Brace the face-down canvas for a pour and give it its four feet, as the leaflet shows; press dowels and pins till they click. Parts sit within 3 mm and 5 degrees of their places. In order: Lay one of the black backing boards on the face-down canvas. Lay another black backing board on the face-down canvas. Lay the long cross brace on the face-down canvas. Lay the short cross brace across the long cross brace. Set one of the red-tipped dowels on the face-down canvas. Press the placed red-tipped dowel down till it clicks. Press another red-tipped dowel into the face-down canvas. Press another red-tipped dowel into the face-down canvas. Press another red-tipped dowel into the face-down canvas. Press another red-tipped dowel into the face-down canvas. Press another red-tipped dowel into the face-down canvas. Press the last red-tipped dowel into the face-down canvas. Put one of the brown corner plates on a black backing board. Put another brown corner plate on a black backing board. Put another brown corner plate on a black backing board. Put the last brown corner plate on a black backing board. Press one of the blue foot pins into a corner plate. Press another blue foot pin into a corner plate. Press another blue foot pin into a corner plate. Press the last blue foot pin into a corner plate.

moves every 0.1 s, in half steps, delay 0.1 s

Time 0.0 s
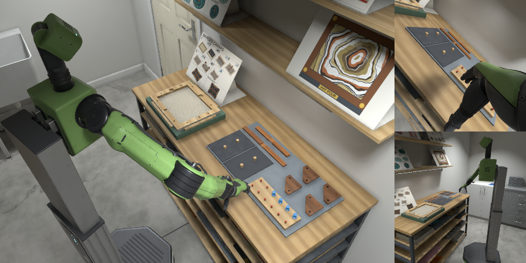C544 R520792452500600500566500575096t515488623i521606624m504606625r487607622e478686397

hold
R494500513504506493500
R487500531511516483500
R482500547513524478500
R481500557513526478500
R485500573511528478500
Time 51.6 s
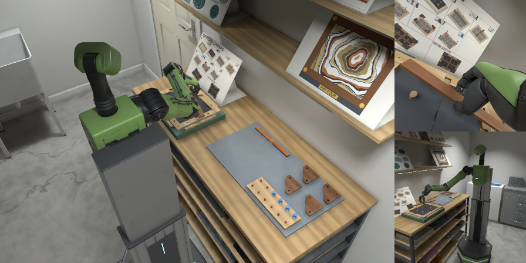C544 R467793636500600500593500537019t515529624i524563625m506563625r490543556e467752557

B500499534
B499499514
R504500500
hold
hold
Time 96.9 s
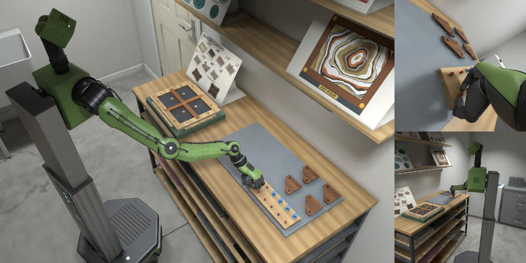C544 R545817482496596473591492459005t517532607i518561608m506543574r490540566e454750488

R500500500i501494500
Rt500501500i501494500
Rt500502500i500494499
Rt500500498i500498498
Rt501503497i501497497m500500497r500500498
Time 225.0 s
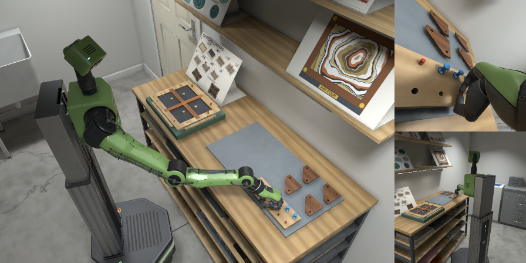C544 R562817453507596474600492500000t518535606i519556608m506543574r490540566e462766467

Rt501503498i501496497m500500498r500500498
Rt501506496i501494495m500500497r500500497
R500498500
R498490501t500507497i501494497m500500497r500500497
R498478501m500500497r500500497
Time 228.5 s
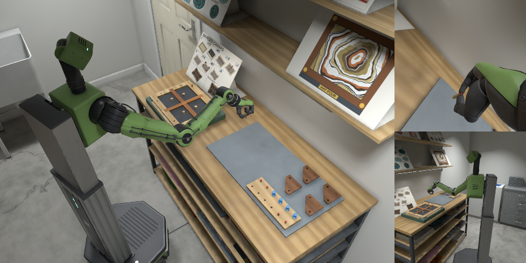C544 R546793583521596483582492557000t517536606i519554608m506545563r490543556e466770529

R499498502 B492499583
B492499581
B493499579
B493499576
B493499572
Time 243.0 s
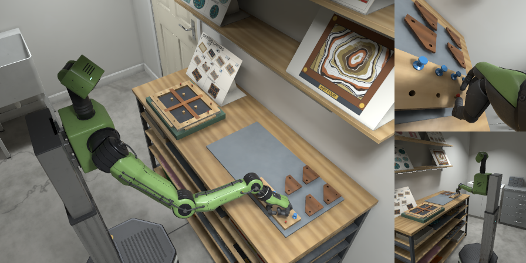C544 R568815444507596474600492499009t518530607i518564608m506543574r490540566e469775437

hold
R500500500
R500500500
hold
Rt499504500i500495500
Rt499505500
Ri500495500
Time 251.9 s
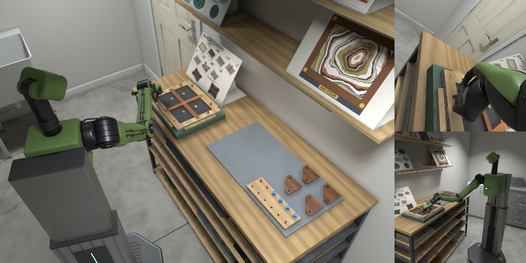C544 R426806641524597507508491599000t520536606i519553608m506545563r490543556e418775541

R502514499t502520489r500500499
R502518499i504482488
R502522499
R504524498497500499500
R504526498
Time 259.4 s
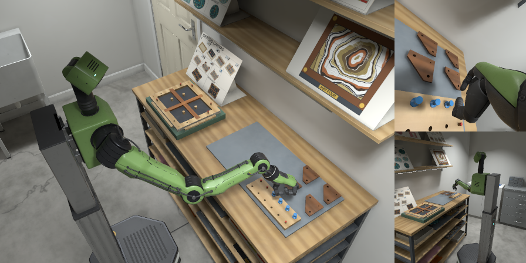C544 R576798453508596474600492504009t518530606i518564608m506543574r490540566e478769448

B506499469
B505499476
R499500502 B503499482
B502499489
R499500503
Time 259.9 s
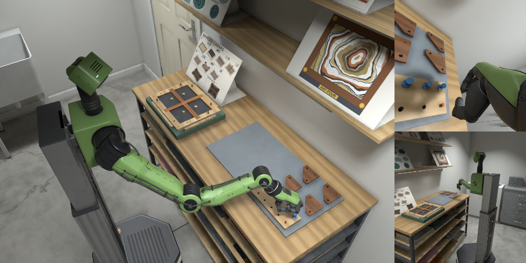C544 R574798435506596474600493494009t518530606i518564608m506543574r490540566e476769438

hold
hold
hold
hold
R498522494 B500500500
R497546491
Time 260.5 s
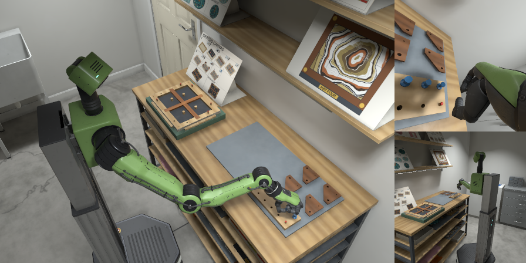C544 R574798435506596474600492494009t518530606i518564608m506543574r490540566e476769438

R497558492500498500500
R499556498
R501546502500496500500
R499534503
R498524501
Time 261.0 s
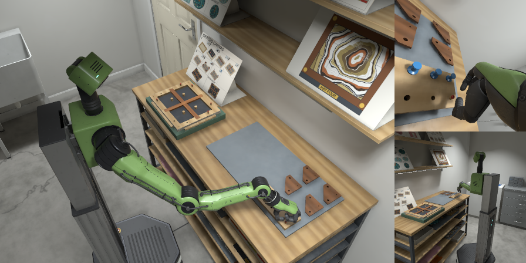C544 R574812434506596474600493496009t518530606i518564608m506543574r490540566e474772438

R498520501500498500500
R500514500
R500510500
hold
hold
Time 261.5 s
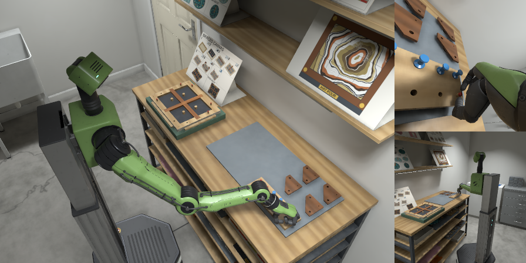C544 R573817434506596474600493497009t518530606i518564608m506543574r490540566e473773438

hold
R500500500t500505500i500495500
hold
Ri501495500
Ri501495500
Rt500501500i501495500
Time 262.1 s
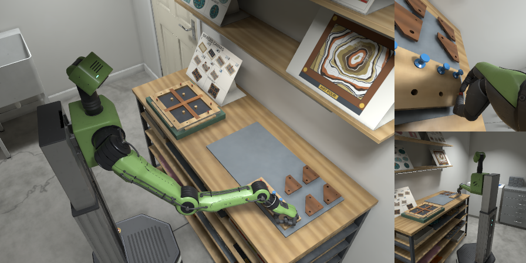C544 R573817434506596474600493497001t518534606i519559608m506543574r490540566e473773438

Rt500501500i500495500
Ri500497500
Rt500501498i500498498
Rt501504497i501496497m500500497r500500497
Rt501507496i502494495
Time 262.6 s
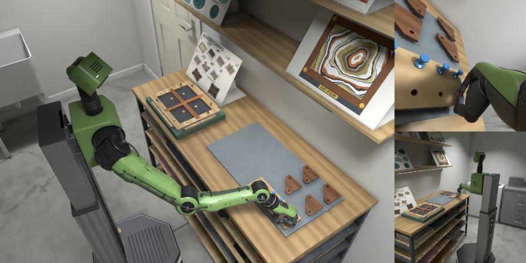C544 R573817434506596474600493497000t518535605i519555607m506543574r490540565e473773438

R500494500i501494497m500500497r500500497
R500484500499500498500t501507497i501493497m500500497r500500497
R500468500m500500497
R498458501498500501500m500500497r500500497
R491448510498500501500t500507497m500500497r500500497
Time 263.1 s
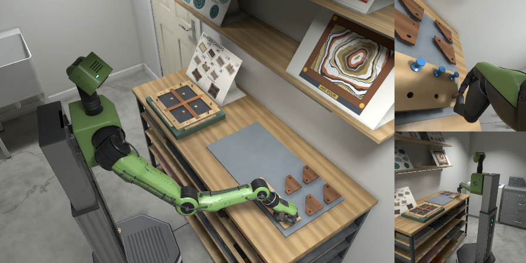C544 R573811434507596473600492497000t518536605i519554608m507543568r490540561e473772437

R476440523
R455440536m500500497r500501497
R437448545500498500500
R426458549503498501500
R423464546t501507497m500501498r500501499
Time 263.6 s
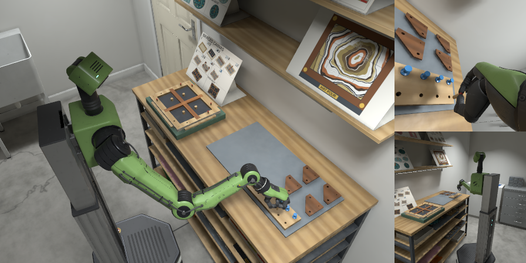C544 R562797442508596473600491498000t517536606i519554608m507543565r490541557e469776436

R440474533
R472490516501498502500
hold
hold
hold
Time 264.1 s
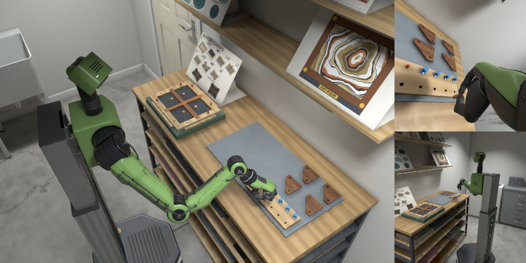C544 R553793448507596474600492499000t517536606i519554608m507544563r490542556e464781435

R500498500
hold
R500498500
hold
R500498500
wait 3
B500500504
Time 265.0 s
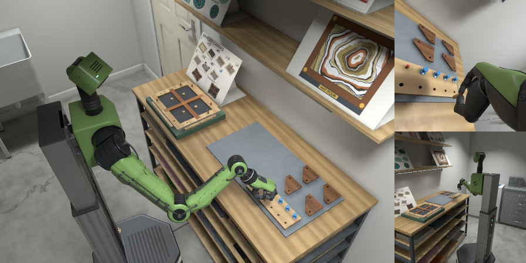C544 R553792448507596474600492499000t517536606i519554608m507544563r490542556e464781435

B500500510
B500500518
B500500525
R501500502 B500500532
R501500502 B500500538
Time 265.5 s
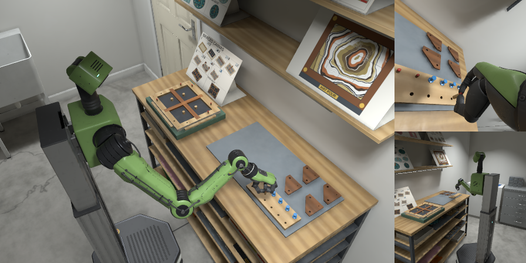C544 R555792458509596474600492505000t517536606i519554608m507544563r490542556e467781440

B500500544
B500500550
R500500502 B500500556
B500500561
B500500565
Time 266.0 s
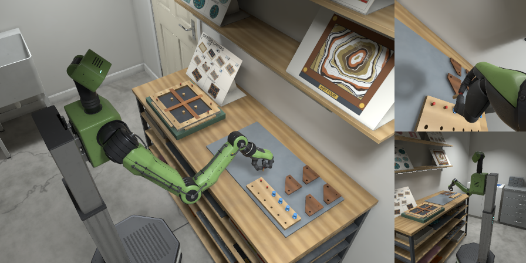C544 R557792492513596477597492524000t517536606i519554608m507544563r490542556e474781456

B500500570
R498498502 B500500573
B500500577
B501500579
B501500581
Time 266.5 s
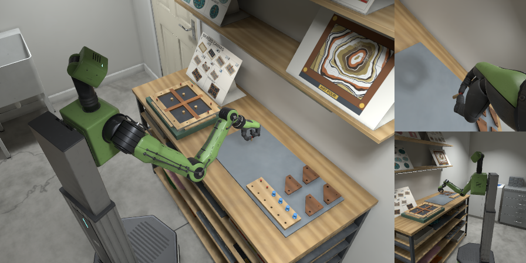C544 R547792546520596482585492552000t517536606i519554608m507544563r490542556e479781489

B500500582
B500500584
B500500584
B500500583
B500500581
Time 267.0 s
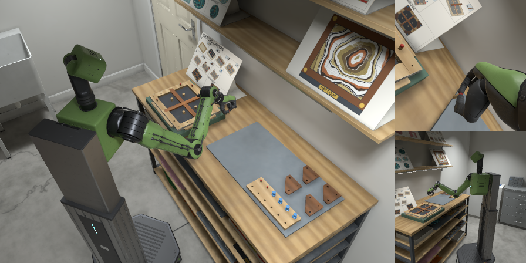C544 R521792596525596489564492576000t517536606i519554608m507544563r490542556e474781520

B500500580
B500500578
B500500575
B500500571
Rt502507497i501493496r500501500 B500500567
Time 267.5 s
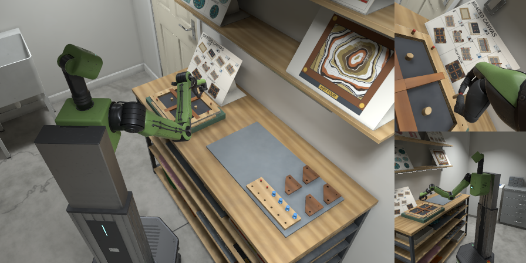C544 R483792632527596496540492592000t517536606i519554608m507544563r490542556e460781546

B500500563
R500500500 B500500557
B501500551
B501500545
R500500500 B500500540
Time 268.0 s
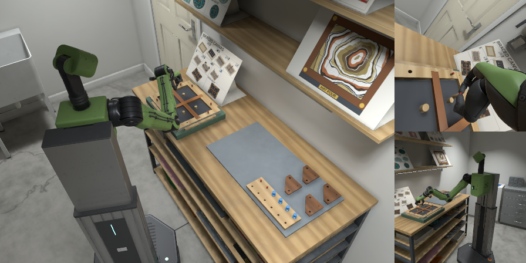C544 R451792651527596502519492598000t518536606i519554608m507544563r490543556e446780562

B500500533
R501500497 B500500526
B500500519
B500500512
R502500499 B500500505
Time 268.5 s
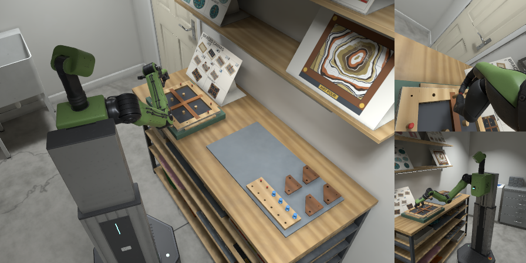C544 R436792657527596505511492599000t518536606i519554608m507544563r490543556e440781567

hold
hold
hold
hold
R483516506503496503500
R467530510504492505500
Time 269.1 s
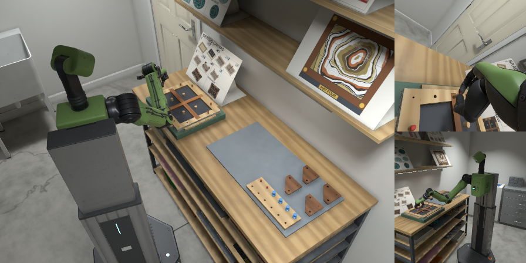C544 R435792657527596505510492599000t518536606i519554608m507544563r490543556e439781568

R474538505504492505500
R486536502503494501500
R496522500
hold
hold
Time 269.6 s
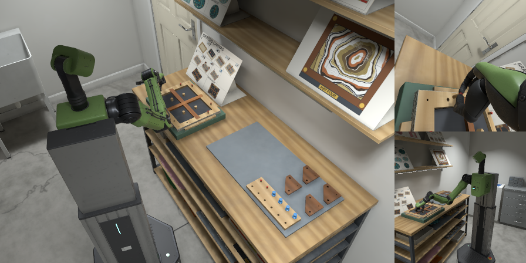C544 R430801659524597509505490599000t518536606i519554608m507544563r490543556e437784565

R498500501
R498502501
R498508501
R500514500500498500500
R499516498
R499514498
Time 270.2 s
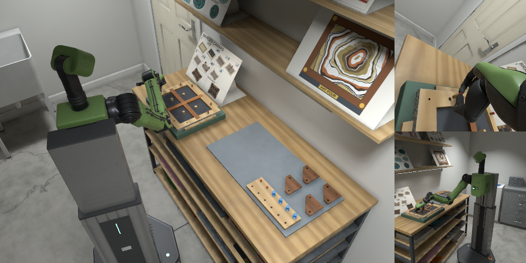C544 R430803659524597509504490599000t518536606i519554608m507544563r490543556e437785564

R500510500
R500508500
R498508501
R498508501
R500506500
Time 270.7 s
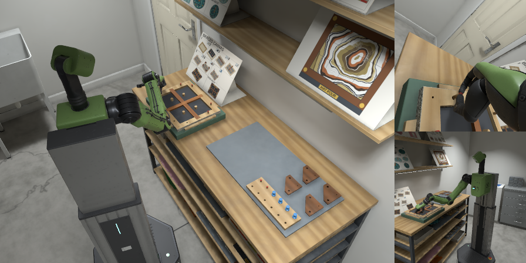C544 R430805659524597509504490599000t518536606i519554608m507544563r490543556e437785563

R502504499
R500502500500500500500
hold
Rt501509496i502491494
R503504501t502515492i503486490m500500501
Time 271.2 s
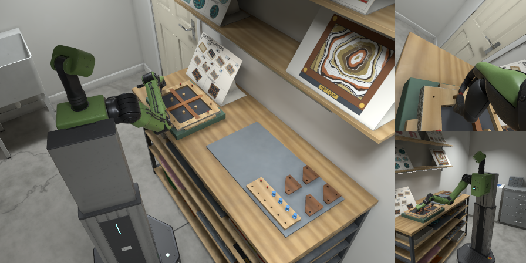C544 R430806658523597509504490599000t518536606i519554608m507544563r490543556e437785563

R504508500t503518489i504483487
R504512498t503519489i504482487m500501500
R504514498
R504518500
R504520500
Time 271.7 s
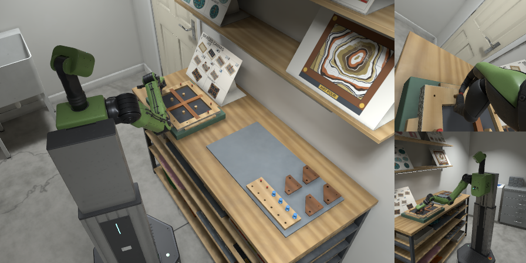C544 R430807658523597510504489599000t518536605i519554607m507545563r490543556e437786562

R504524498
R504526500
R506524499
R505518498
R504512500
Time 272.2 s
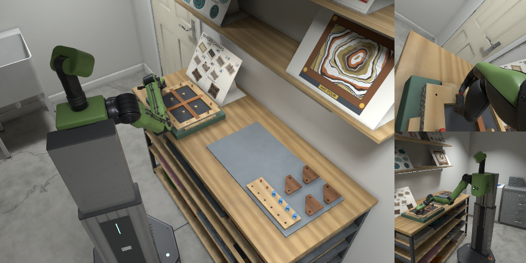C544 R430808658523597510503488599000t518536605i519554607m507545563r490543556e437786562

R503506501497500499500
R503504501
R501502502
hold
hold
R500502500t502514493i503487491
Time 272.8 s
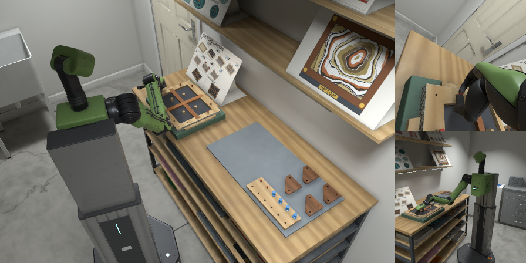C544 R430808658523597509503490599000t518536606i519554607m507545563r490543556e437786562

Rt501504498i501496498
Rt500499500i500501500
Rt500497500i500502500
Rt500496502i499503500
Rt500495502i499505500
Rt500495501i499508500m500499505r500498504
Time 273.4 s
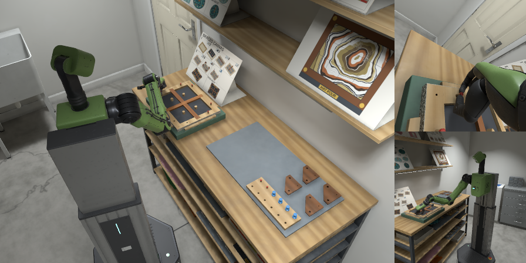C544 R430808658523597509503490599002t518533606i519556608m507545563r490543556e437786562

R500498500t499499499m500498507r500497506
Rt500500499m500498508r500497507
Ri500501500m500500506r500499506
R500496500m500500504
R500488500
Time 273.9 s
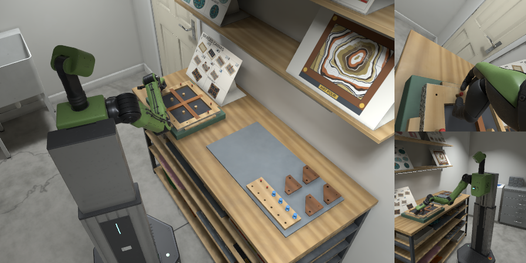C544 R430808658523597509503490599008t518530606i518564608m507543572r490540564e437786562

R500484500r500500501
R500488500
hold
hold
hold
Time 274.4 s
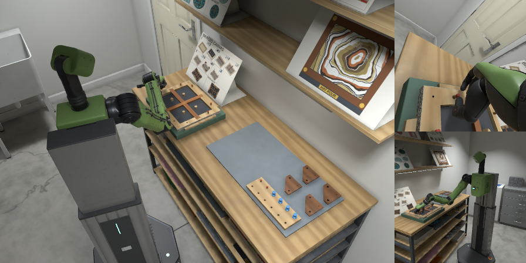C544 R430805659524597509504490599008t518530606i518564608m507543574r490540566e437785563

hold
hold
R500502500
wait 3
R501492502500500500500
R505484502499502498500
R514478502499504498500
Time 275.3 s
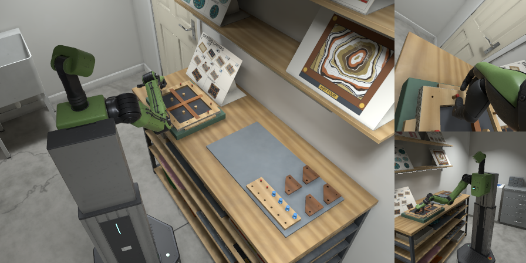C544 R431805659524597509504490599008t518530606i518564608m507543574r490540566e437785563

R524476505499508498500
R536472508497512497500
R542472510495514498500
R527484506
R512494501
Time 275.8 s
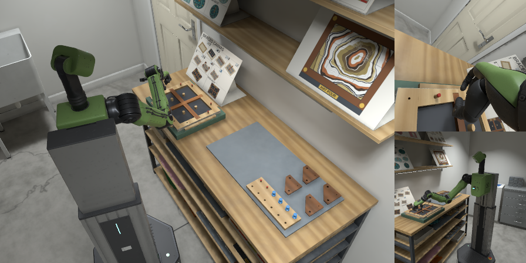C544 R439798660526596504513492599008t518530606i518564608m507543574r490540566e440781567

hold
R502498499500500500500
R500500500 B499500501
B494500506
B485500514
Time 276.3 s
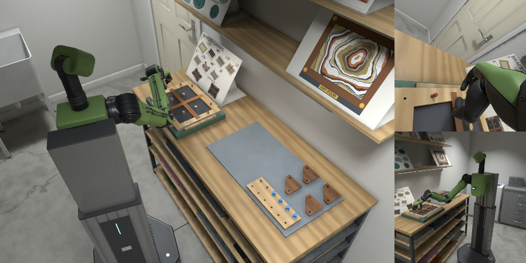C544 R439798660527596504513492599008t518530606i518564608m507543574r490540566e440780568

B474499524
R499494494 B464499534
R498494494 B454498541
B447498548
B441497553
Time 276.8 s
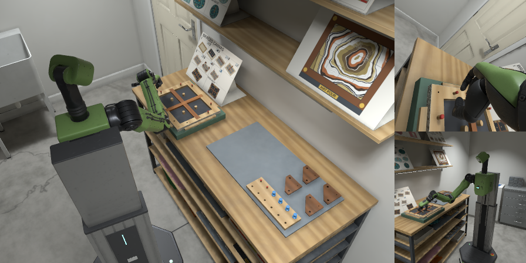C544 R421798646526596508499492600008t518530606i518564608m507543574r490540566e435780555

B437497558
R500500498 B434496560
B434496560
R500500500 B436497557
B439497553
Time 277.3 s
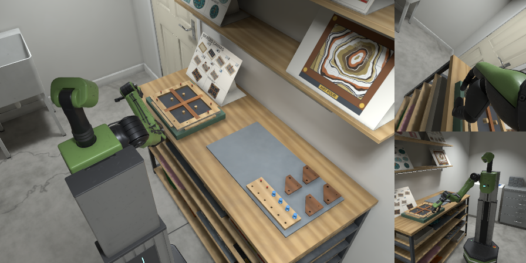C544 R399797621523596513478492597008t518530606i518564608m507543574r490540566e432780538

B445497550
B452498544
B460498535
B469499527
R500502502 B480499517
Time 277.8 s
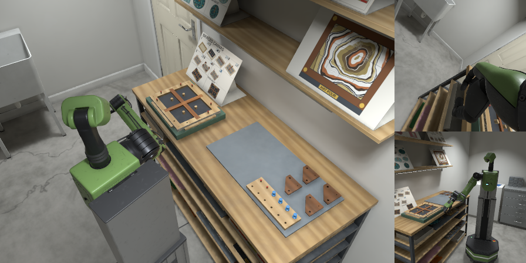C544 R386797596521596517461492592008t518530606i518564608m507543574r490540566e433780518

B491499508
R498504504 B495499498
B491500487
B483500475
R509496495 B474500463
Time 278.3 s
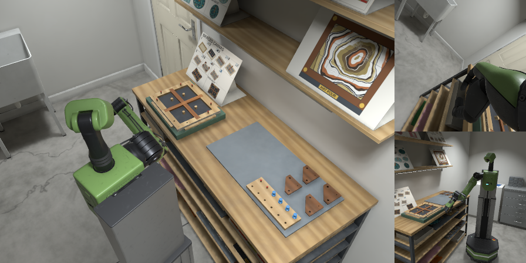C544 R391798594521596516463493592008t518530606i518564608m507543574r490540566e436780515

B466501452
R504498498500500500500 B459502441
B454502435
B449503429
R500496496 B446504423
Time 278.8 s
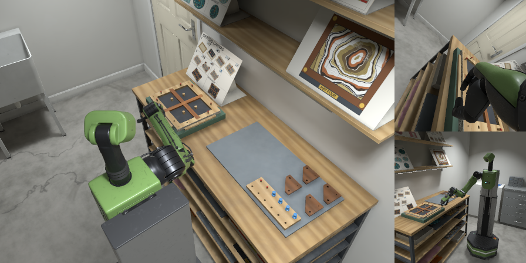C544 R448798578525596511484493599008t518530606i518564608m507543574r490540566e475780489

B444504420
R501498496 B443505421
B442505420
B444505424
B447504429
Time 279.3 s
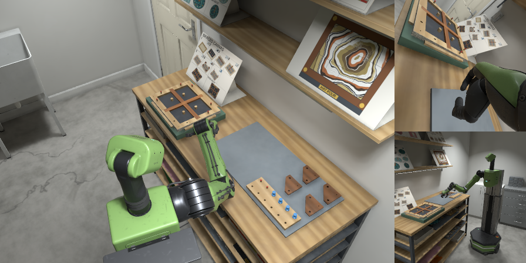C544 R515798538527596503515492599008t518530606i518564608m507543574r490540566e514780446

B451504435
B457503442
R499500503 B463503451
R498500504 B469502460
B476502471
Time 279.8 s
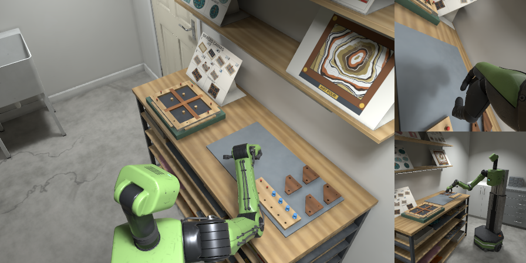C544 R551798500527596498534492594008t518530606i518564608m507543574r490540566e531780413

B485501482
R498502504 B493501492
hold
hold
hold
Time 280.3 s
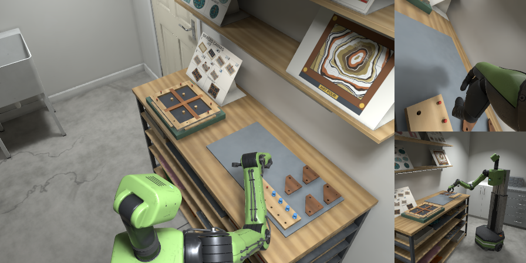C544 R557798491527596497538493592008t518530606i518564608m507543574r490540566e534780401

hold
hold
hold
R498500501
hold
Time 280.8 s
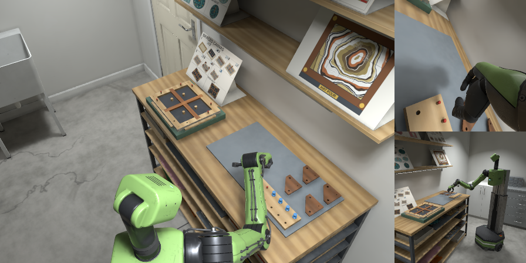C544 R558798491527596497538493592008t518530606i518564608m507543574r490540566e535780401

hold
R496522498500498500500 B500500500
R494546499500494500500
R496558498500494500500
R497556500500494500500
R499548498500496500500
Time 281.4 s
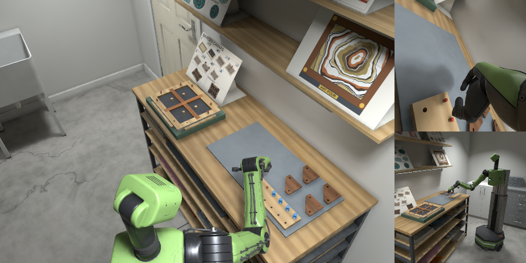C544 R557808490527596497535493593008t518530606i518564608m507543574r490540566e533783398

R500536500500496500500
R497526500
R497518500
R500512500502498499500
R500510500
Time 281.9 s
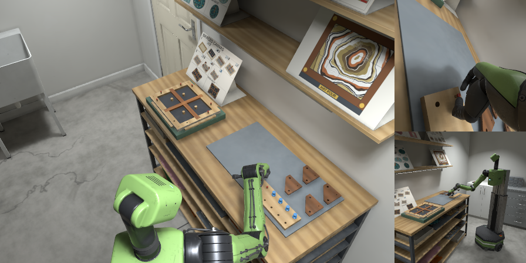C544 R557816490527596498532493594008t518530606i518564608m507543574r490540566e532785396

hold
hold
hold
Rt499505500i500495500
hold
Rt500504500i501495500
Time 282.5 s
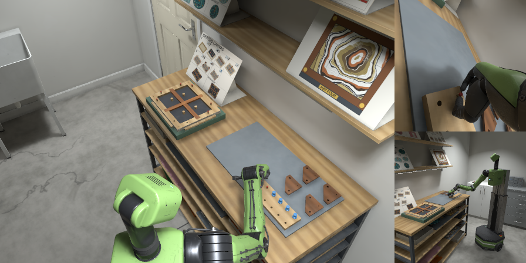C544 R557817490527596499532492595003t517533606i518560608m507543574r490540566e532785396

Rt500502500i500495500
Ri500495500
Rt500501500i500495500
Rt500499500i500499500
Rt501501498i501498498
